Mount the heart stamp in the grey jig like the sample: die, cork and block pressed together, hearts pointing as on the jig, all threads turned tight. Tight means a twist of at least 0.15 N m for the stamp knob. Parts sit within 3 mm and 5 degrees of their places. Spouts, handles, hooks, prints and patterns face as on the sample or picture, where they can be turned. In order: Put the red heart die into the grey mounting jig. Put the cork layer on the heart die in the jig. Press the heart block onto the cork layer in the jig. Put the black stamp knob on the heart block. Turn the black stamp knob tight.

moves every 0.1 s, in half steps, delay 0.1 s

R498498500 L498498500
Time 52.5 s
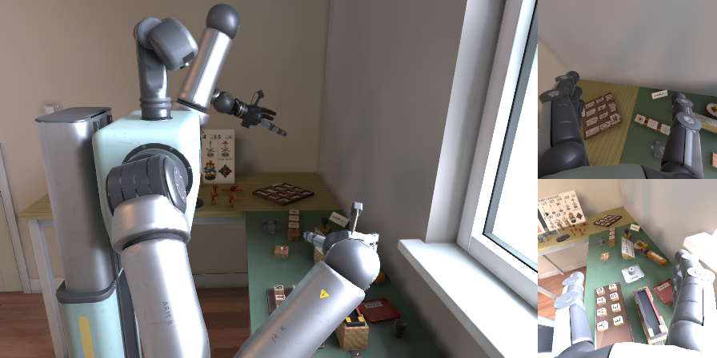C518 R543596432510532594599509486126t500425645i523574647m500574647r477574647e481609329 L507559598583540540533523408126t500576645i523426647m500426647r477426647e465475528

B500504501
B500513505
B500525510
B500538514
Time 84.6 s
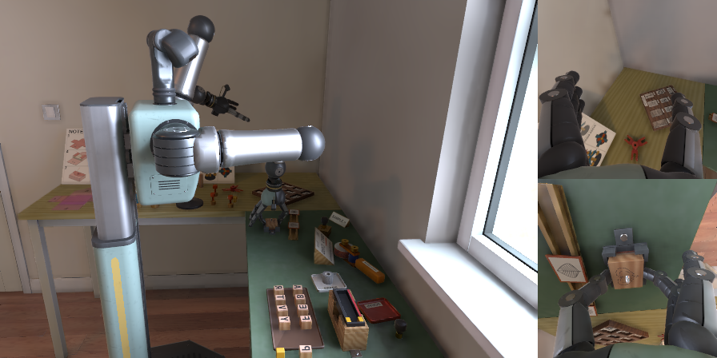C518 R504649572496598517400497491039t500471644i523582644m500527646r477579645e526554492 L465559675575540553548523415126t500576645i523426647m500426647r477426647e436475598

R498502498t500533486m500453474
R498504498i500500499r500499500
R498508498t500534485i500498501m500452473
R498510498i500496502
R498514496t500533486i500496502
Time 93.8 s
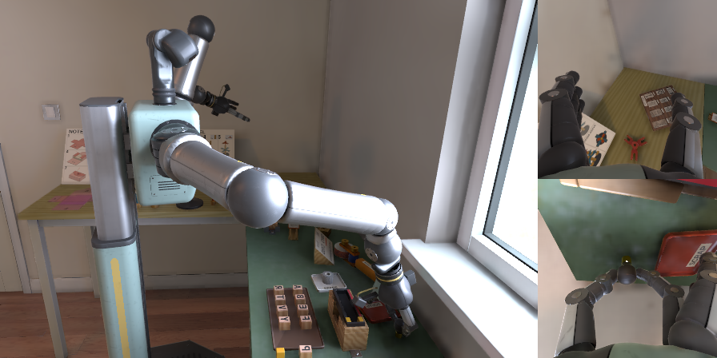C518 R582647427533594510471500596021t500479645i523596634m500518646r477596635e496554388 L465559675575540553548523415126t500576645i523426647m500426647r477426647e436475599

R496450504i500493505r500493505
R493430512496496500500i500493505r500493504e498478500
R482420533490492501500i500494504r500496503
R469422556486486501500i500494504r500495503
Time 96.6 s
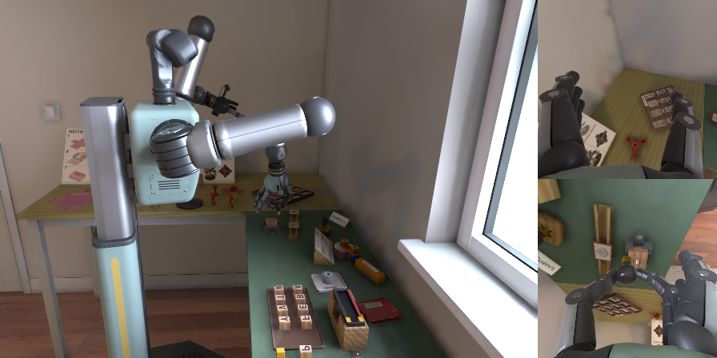C518 R507630566500595530403507477021t500479645i523577645m500518646r477582644e529536478 L465559675575540553548523415126t500576645i523426647m500426647r477426647e436475598

R478526539507484516500
R487514519505490510500
R494504506
hold
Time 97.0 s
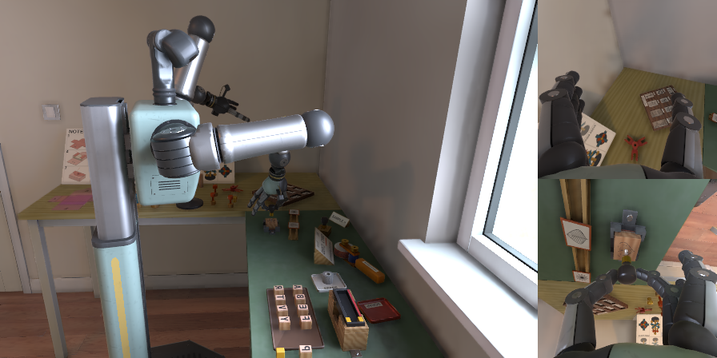C518 R504634572490594533405500469021t500479645i523577645m500518646r477582644e529542480 L465559675575540553548523415126t500576645i523426647m500426647r477426647e436475598

hold
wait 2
R500500496
R500500494
R500500492
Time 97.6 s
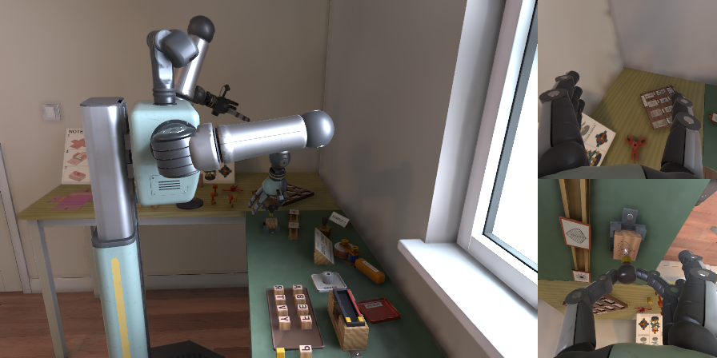C518 R504634572490594533405500469021t500479645i523577645m500518646r477582644e530542480 L465559675575540553548523415126t500576645i523426647m500426647r477426647e436475598

R500498494
hold
hold
R498500500
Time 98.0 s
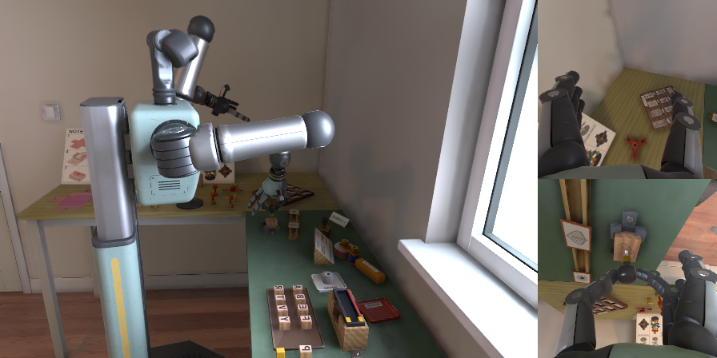C518 R504634571490594533405500470021t500479645i523577645m500518646r477582644e530542479 L465559675575540553548523415126t500576645i523426647m500426647r477426647e436475598

R498502502
R498506502
R498510498
R500512496
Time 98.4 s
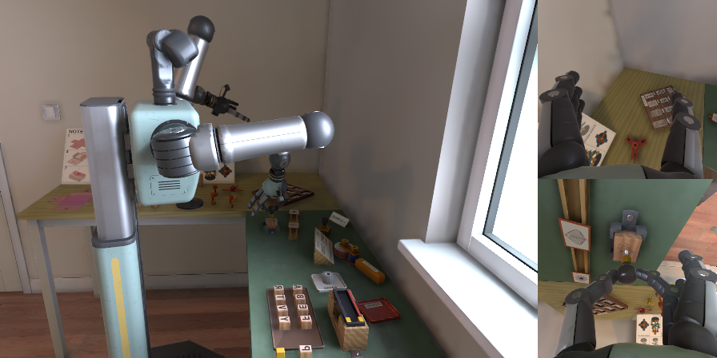C518 R504636572490594533405500470021t500479645i523577645m500518646r477582644e530543480 L465559675575540553548523415126t500576645i523426647m500426647r477426647e436475598

R500510498
R500508498
R498508498
R498508498
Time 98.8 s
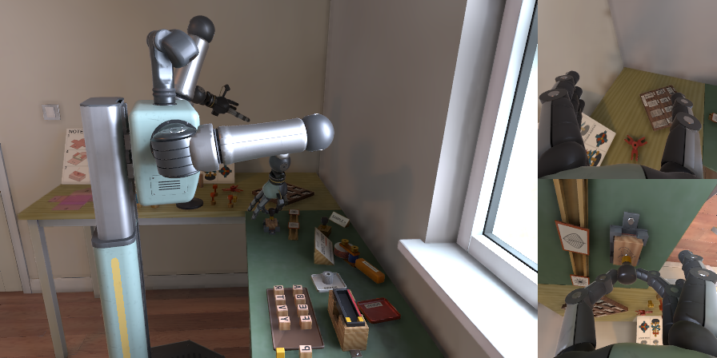C518 R504638572490594533405500470021t500479645i523577645m500518646r477582644e530544481 L465559675575540553548523415126t500576645i523426647m500426647r477426647e436475598

hold
R498502498
hold
hold
R498500498500512500500
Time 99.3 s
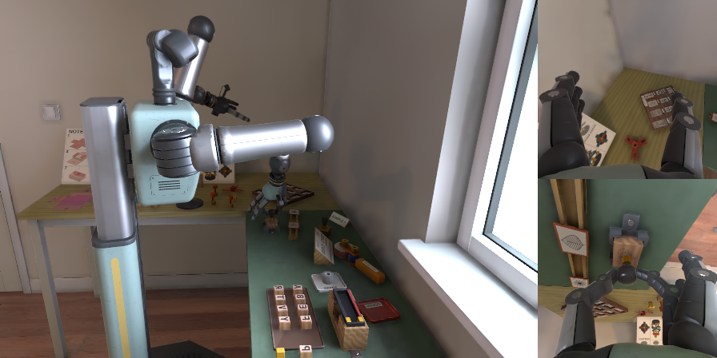C518 R504639572490594533405500470021t500479645i523577645m500518646r477582644e530545481 L465559675575540553548523415126t500576645i523426647m500426647r477426647e436475598

R498500498500524500500
R496500496500532500500
R496500498500536500500
R496500498500538500500e497502512
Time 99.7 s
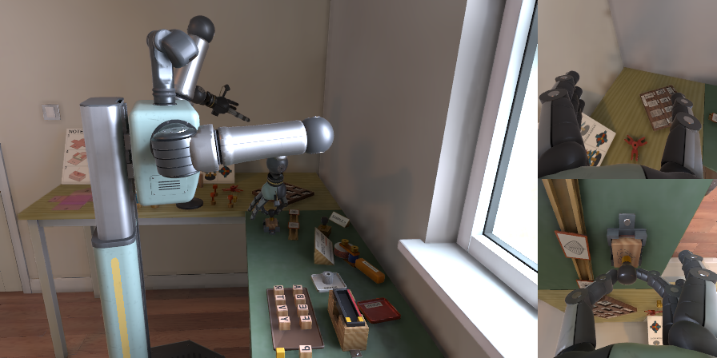C518 R504639572496594534401500488021t500479645i523577645m500518646r477582644e530546481 L465559675575540553548523415126t500576645i523426647m500426647r477426647e436475598

R496500498500540500500
R496500498500540500500
R496500498500538500500
R496500498500534500500
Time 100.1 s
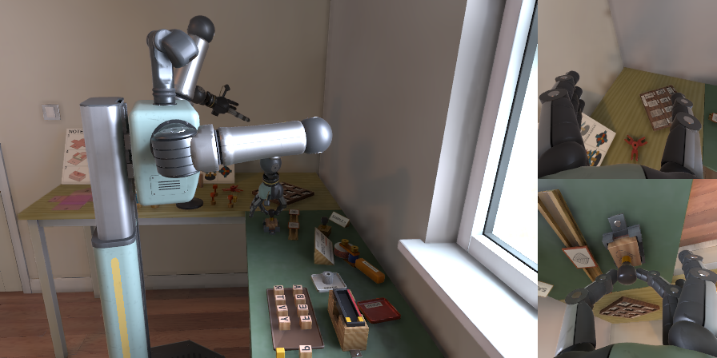C518 R504639572506594534401500517021t500479645i523577645m500518646r477582644e529547485 L465559675575540553548523415126t500576645i523426647m500426647r477426647e436475598

R496500498500528500500
R498500498500516500500
hold
hold
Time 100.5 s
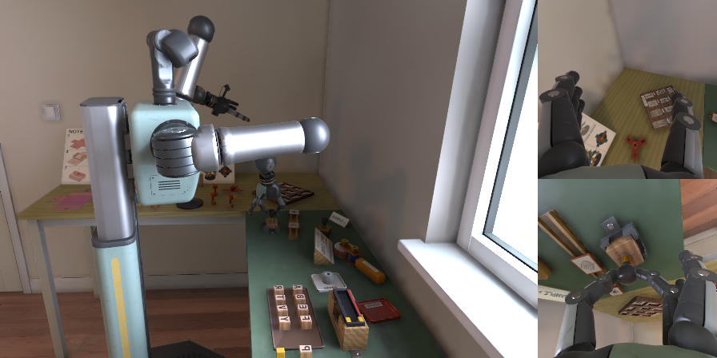C518 R504639572511594532406500533021t500479645i523577645m500518646r477582644e528547487 L465559675575540553548523415126t500576645i523426647m500426647r477426647e436475598

Rt500508497m500489496r500499500
Rt500503499m500496499r500499500
Rt500499500m500501500r500501500
Rr500501500
R498500498t500499500m500501500
Rm500501500
Rt500497500m500503500
Rt500494500i500508496m500506500r500507496
Rt500493500i500514492r500511493
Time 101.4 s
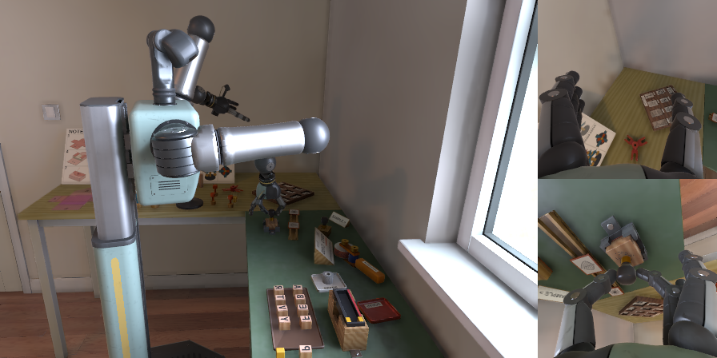C518 R504639572511594532406500533028t500476645i523578645m500521646r477582644e528547487 L465559675575540553548523415126t500576645i523426647m500426647r477426647e436475598

Rt500496500i500514492m500504500r500511493
Rt500499500i500513492r500510493
Ri500510493r500510492
Ri500508494r500509493
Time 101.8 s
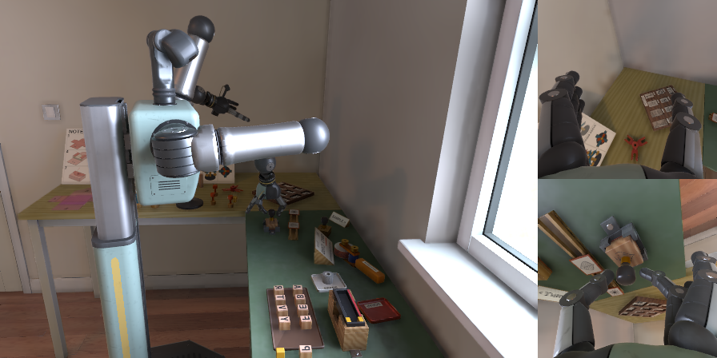C518 R504639572511594532406500533037t500471645i523594636m500526646r477594636e528547487 L465559675575540553548523415126t500576645i523426647m500426647r477426647e436475598

R500498498494498500500i500507495
R500498500488496503500i500505496
R500496502478494505500r500501499
R500496502470492508500
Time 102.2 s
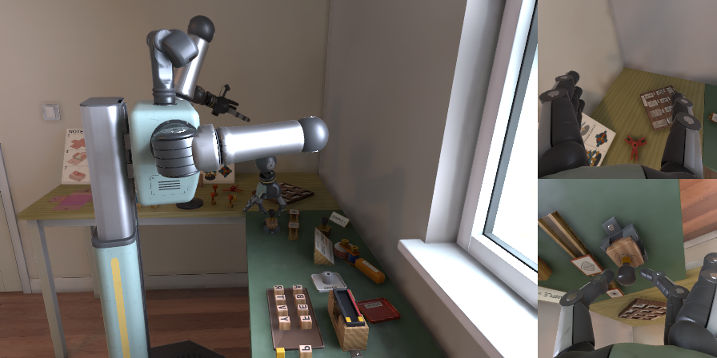C518 R504639572509596526405500531037t500471645i523602630m500526646r477602630e526546492 L465559675575540553548523415126t500576645i523426647m500426647r477426647e436475598

R500494502468486510500e469478560
R500494500470482508500e465466558
R500496498478476505500e466462548
R500496498486468503500
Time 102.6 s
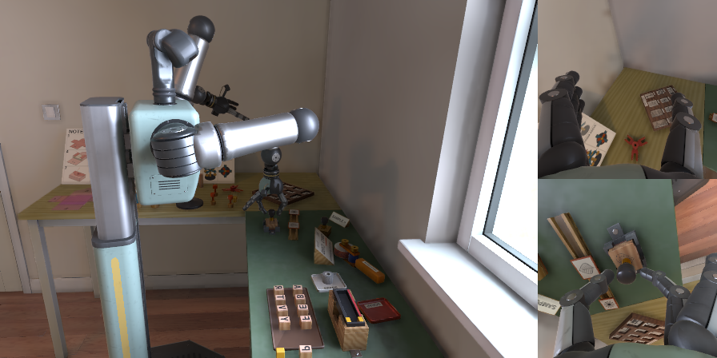C518 R504639572501600505402500520037t500471645i523602629m500526646r477602630e520539503 L465559676575540553548523415126t500576645i523426647m500426647r477426647e436475598

R500496498492450500500
R500498498498430500500
R500500496500410500500
R500498496500396500500
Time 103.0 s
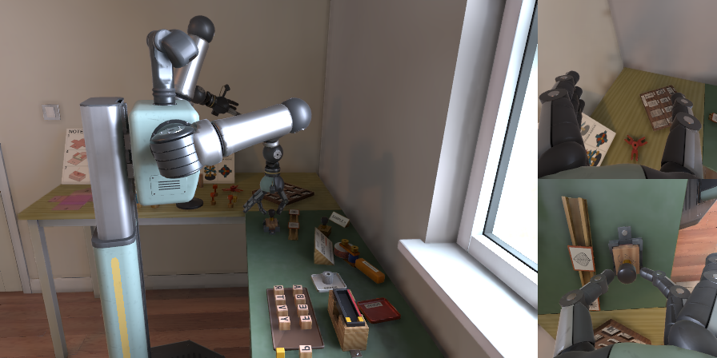C518 R505639572500600500403500476037t500471645i523602629m500526646r477602629e517535506 L465559675575540553548523415126t500576645i523426647m500426647r477426647e436475598

R498498498500390500500
R498498498500388500500
R500498496502390500500
R500498496500390500500
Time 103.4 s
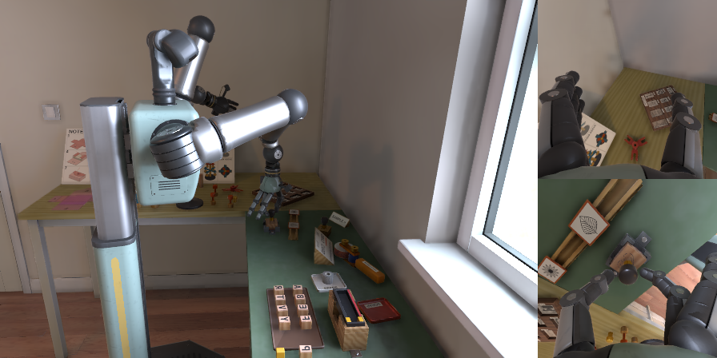C518 R504639572500600500451500413037t500471645i523602629m500526646r477602629e514528508 L465559675575540553548523415126t500576645i523426647m500426647r477426647e436475598

R500498498500390500500
R498498498500390502500e496494502
R500498498500390500500e506510498
R500500498500388500500e502504500
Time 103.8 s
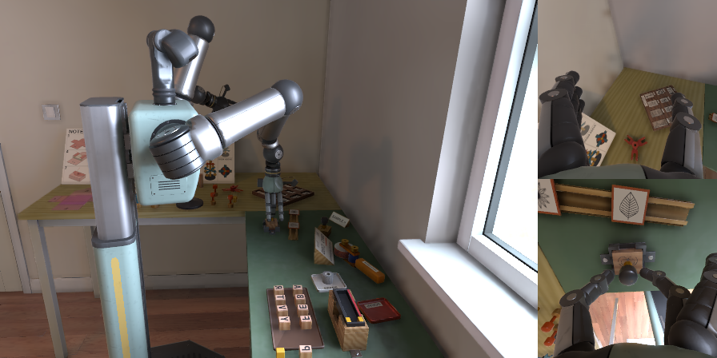C518 R504639572500600500532500405037t500471645i523602629m500526646r477602629e512526508 L465559675575540553548523415126t500576645i523426647m500426647r477426647e436475598

R500498498500390500500e498500502
R498498498500388500500e500500500
R498498498500388500500e498498502
R500498498500392500500
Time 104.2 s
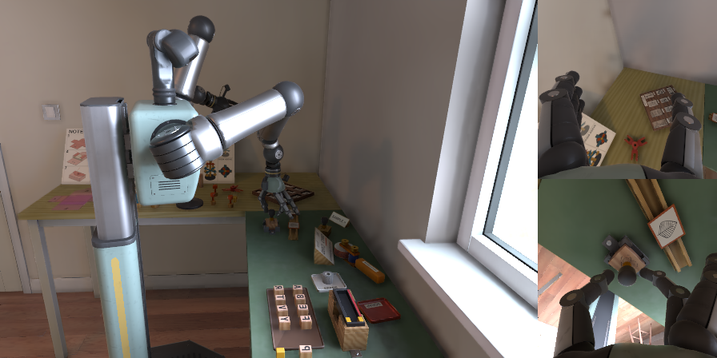C518 R505639572500600500591500460037t500471645i523602629m500526646r477602629e512525509 L465559675575540553548523415126t500576645i523426647m500426647r477426647e436475598

R500498498500412500500
R498498498500438500500
R500498498500466500500
hold
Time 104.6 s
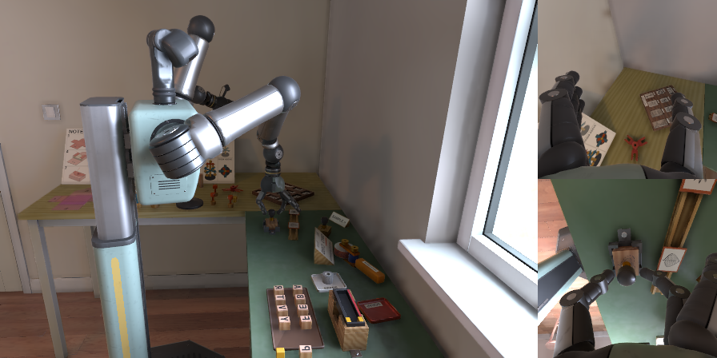C518 R505639572500600500599500517037t500471645i523602629m500526646r477602629e509521510 L465559675575540553548523415126t500576645i523426647m500426647r477426647e436475599

hold
R498498498502500500500
hold
R498498496500500500500
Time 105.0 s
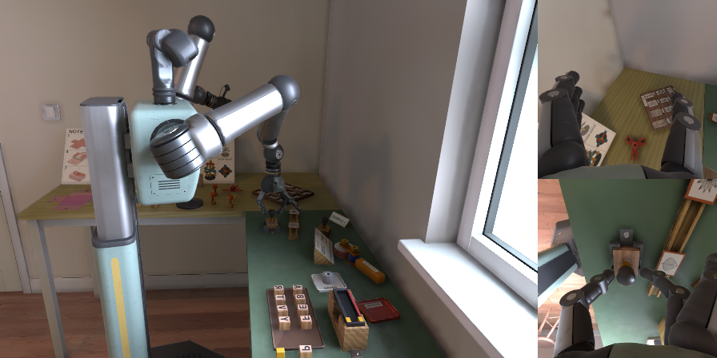C518 R505639572500600500598500519037t500471645i523602629m500526646r477602629e509521510 L465559675575540553548523415126t500576645i523426647m500426647r477426647e436475598

Rt500502500m500499500
R500498498500502500500t500505500m500495500
R500498498500504500500t500509500m500492500
R498500496500508500500t500511500m500490500
R498500496500510500500t500504499i500500501m500496499
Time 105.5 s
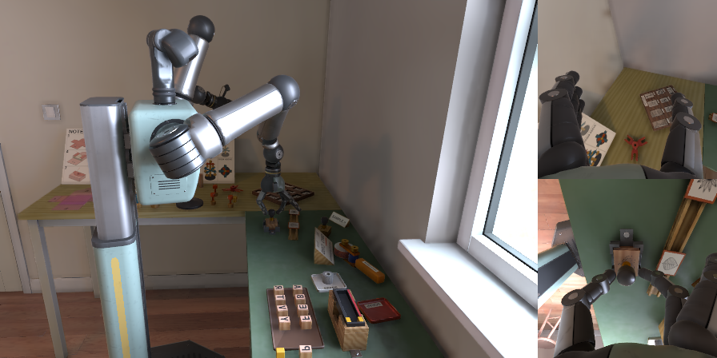C518 R505639572500600500599500517026t500477645i523602629m500521646r477602629e509522510 L465559675575540553548523415126t500576645i523426647m500426647r477426647e436475599

R498500496500520500500t500506497i500496504m500491496r500496503
R500502496500534500500t500510496i500494505m500483493r500494505
R500502496502552500500t500511496i500492506m500483493r500494505
R500500496500570500500t500512496i500493505m500482494r500494505
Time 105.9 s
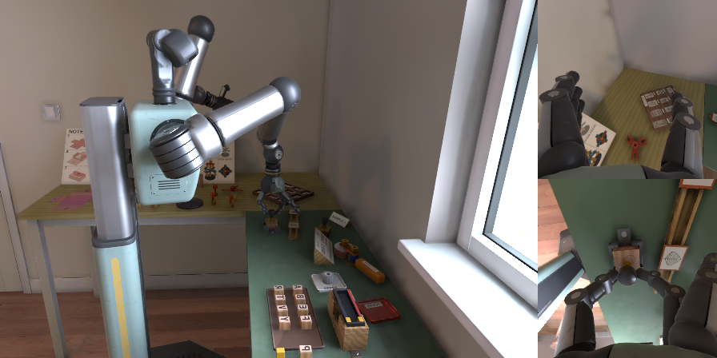C518 R504639572500600500600500496022t500479644i523598633m500518645r477598633e511524509 L465559675575540553548523415126t500576645i523426647m500426647r477426647e436475599

R498500494500588500500i500493505m500483494r500494505
R498500496500602500500i500493504r500493505
R496502496500608500500i500493504r500493504
R496502496500610500500i500493504r500496503
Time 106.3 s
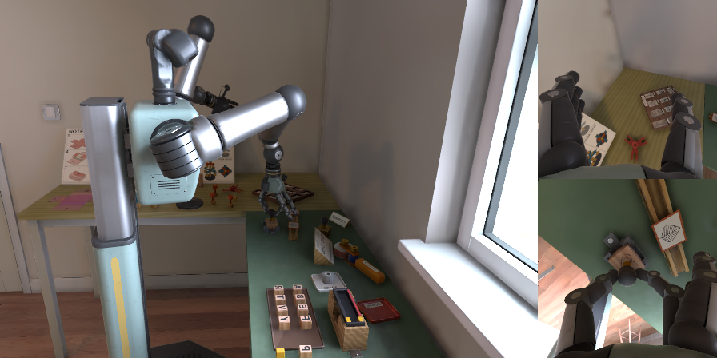C518 R505639572500600500575501434021t500479644i523589639m500518646r477591639e515531506 L465559675575540553548523415126t500576645i523426647m500426647r477426647e436475599

R496500496500610500500i500493504r500495503
R496502496500610500500i500493504r500495503
R496502496500608500500i500493503r500498501
R496500496500610500500i500495502r500498501
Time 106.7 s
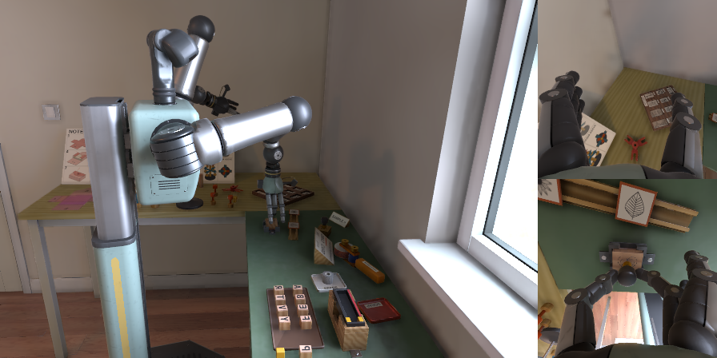C518 R504639571500600501502501400021t500479644i523582643m500518646r477585642e519538504 L465559675575540553548523415126t500576645i523426647m500426647r477426647e436475599

R496502498500610500500e500508502
R496502498500610500500e494500508
R494500498500610500500r500498501e494500508
R494500500500610500500e498506504
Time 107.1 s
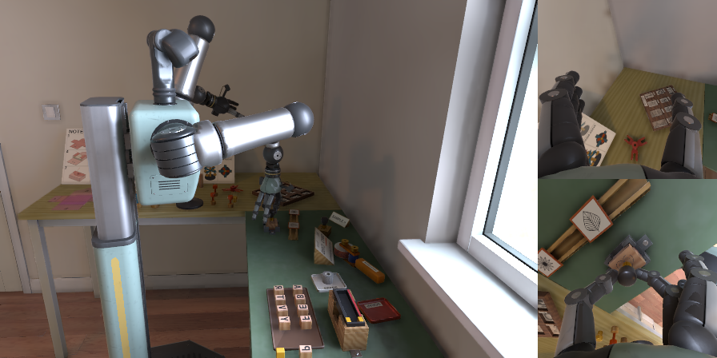C518 R504639571500600500428500431021t500479644i523578645m500518646r477584643e519540504 L465559675575540553548523415126t500576645i523426647m500426647r477426647e436475598

R496502500500610500500e498504504
R496502500500610500500r500498501e496500506
R496500500500610500500e498502504
R496500500500610500500e498504504
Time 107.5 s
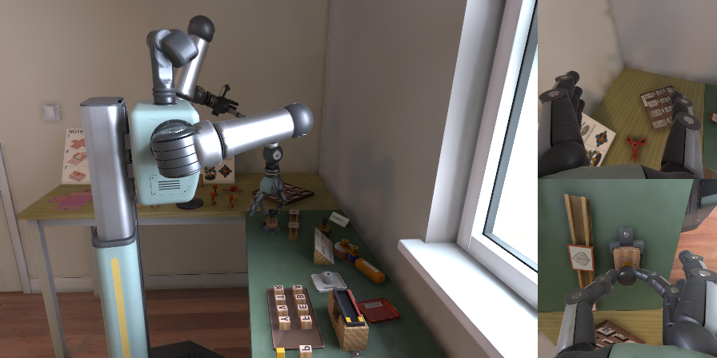C518 R504639571500600500400500507021t500479644i523578645m500518646r477582644e519540505 L465559675575540553548523415126t500576645i523426647m500426647r477426647e436475599

R498502500502610500500e500502500
R498500500502610500500e496496504
R498500500500610500500e498504504
R500502500500610500500e498504504
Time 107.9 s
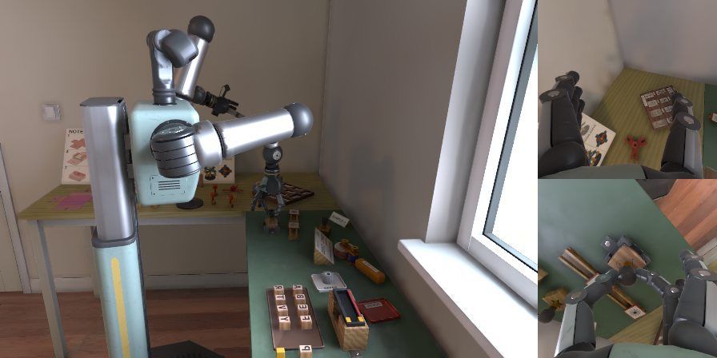C518 R504639572500600500438500579021t500479644i523578645m500518646r477582644e519540505 L465559675575540553548523415126t500576645i523426647m500426647r477426647e436475598

R500500500502610500500e500502500
R500500498502608500500e500500500
R500500498500608500500e500506502
R500500498500608500500e498504504
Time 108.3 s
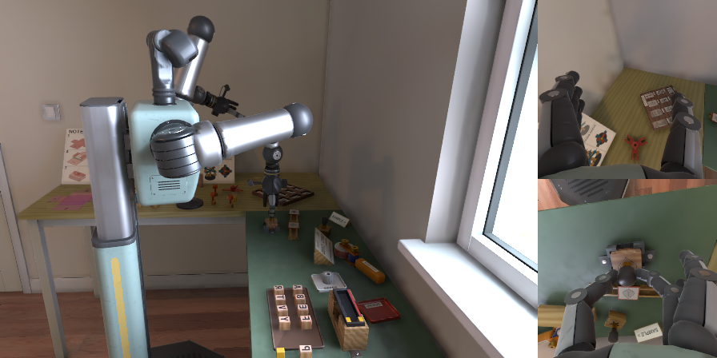C518 R504639572500600500515500599021t500479644i523578645m500518646r477582644e519540505 L465559675575540553548523415126t500576645i523426647m500426647r477426647e436475598

R500500498500588500500
R500500496500564500500e502510500
R500500496500534500500
R500500496500512500500
